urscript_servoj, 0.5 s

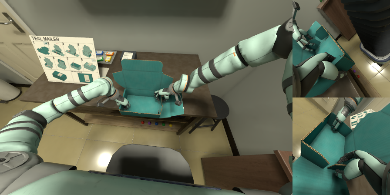R joints 114 36 -136 105 7 -4 105, 449 -54 44, -3 -8 -100, 40 91 -8, 32, tips 14 33 103, 22 63 105, 3 93 104. L joints 36 54 -41 113 98 -89 -10, 388 191 16, -1 25 -97, -5 97 25, 4, tips 13 -37 104, 16 -52 102, 4 -55 103. Torso joints 246. Base. Head 6 50. Camera 127 9 559, 54 6 -84, 10 -99 -1
servoj([1.9839, 0.6227, -2.3665, 1.8242, 0.1301, -0.0692, 1.8406]) # right
rq_move(153) # right
set_thumb([0.014, 0.033, 0.103]) # right
set_index([0.022, 0.063, 0.105]) # right
set_middle([0.003, 0.093, 0.104]) # right
servoj([0.6201, 0.9443, -0.7207, 1.9758, 1.7082, -1.5514, -0.1687]) # left
rq_move(243) # left
set_thumb([0.013, -0.037, 0.104]) # left
set_index([0.016, -0.052, 0.102]) # left
set_middle([0.004, -0.055, 0.103]) # left
set_torso([0.246])
set_base([0.000, 0.000, 0.0000])
set_head([0.1024, 0.8749])

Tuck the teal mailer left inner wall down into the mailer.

servoj([2.0812, 0.8830, -2.2959, 2.1435, 0.0794, -0.1080, 1.7548]) # right
rq_move(56) # right
set_thumb([0.013, 0.006, 0.105]) # right
set_index([0.018, 0.073, 0.105]) # right
set_middle([0.003, 0.090, 0.105]) # right
servoj([0.6186, 0.9251, -0.7356, 1.9517, 1.6831, -1.5514, -0.1726]) # left
rq_move(255) # left
set_thumb([0.018, -0.069, 0.083]) # left
set_index([0.017, -0.039, 0.098]) # left
set_middle([0.004, -0.053, 0.101]) # left
set_base([0.000, 0.000, -0.0003])
